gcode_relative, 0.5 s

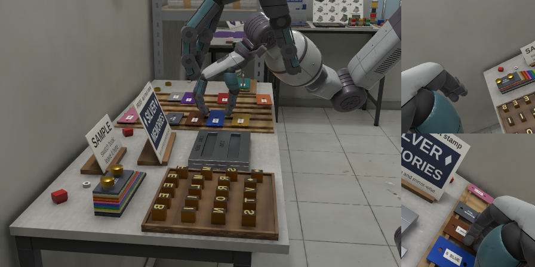R 686 -122 46, 3 0 -100, 100 4 3, 44, tips 22 26 153, 30 90 155, 6 90 154. L 580 469 291, 0 0 -100, -98 -20 0, 119, tips 22 14 152, 30 -130 154, 6 -130 154. Base. Camera 545 1114 415, 14 -93 -34, -99 -15 0

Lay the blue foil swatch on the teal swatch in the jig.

T1 G91 G1 X1.7 Y0.5 Z-11.4 A0.0 B0.0 C0.0 S47.3
T1 M100 (thumb) 0.0 -1.1 0.0
T1 M100 (index) 0.0 2.3 0.1
T1 M100 (middle) 0.0 2.1 0.0
